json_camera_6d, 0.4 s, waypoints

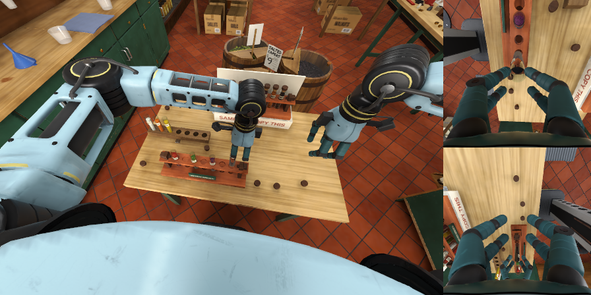R 270 -3 437, 0 51 86, -17 85 -50, 30, tips 19 -23 131, 19 23 131, -19 23 131, -19 -23 131. L 62 10 538, -1 53 85, 16 -84 53, 20, tips 19 19 131, 19 -17 132, -19 -26 131, -19 26 131. Base. Head 9 59. Camera 687, 0 -51 -86
{"right": {"position": [0.270, -0.003, 0.437], "rotation": [0.985, 0.148, -0.090, -0.173, 0.850, -0.498], "gripper": 0.030, "thumb": [0.019, -0.023, 0.131], "index": [0.019, 0.023, 0.131], "middle": [-0.019, 0.023, 0.131], "ring": [-0.019, -0.023, 0.131]}, "left": {"position": [0.062, 0.010, 0.538], "rotation": [-0.988, -0.137, 0.073, 0.155, -0.836, 0.526], "gripper": 0.020, "thumb": [0.019, 0.019, 0.131], "index": [0.019, -0.017, 0.132], "middle": [-0.019, -0.026, 0.131], "ring": [-0.019, 0.026, 0.131]}, "base": [0.000, 0.000, 0.000], "head": [0.158, 1.037]}

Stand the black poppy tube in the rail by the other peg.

{"right": {"position": [0.270, -0.003, 0.437], "rotation": [0.985, 0.147, -0.091, -0.173, 0.850, -0.498], "gripper": 0.030, "thumb": [0.019, -0.023, 0.131], "index": [0.019, 0.024, 0.131], "middle": [-0.019, 0.022, 0.130], "ring": [-0.019, -0.022, 0.130]}, "left": {"position": [0.062, 0.014, 0.544], "rotation": [-0.988, -0.136, 0.077, 0.156, -0.837, 0.524], "gripper": 0.005, "thumb": [0.019, 0.011, 0.129], "index": [0.019, -0.005, 0.128], "middle": [-0.019, -0.026, 0.131], "ring": [-0.019, 0.026, 0.131]}, "base": [0.000, 0.000, 0.000], "head": [0.160, 1.037]}
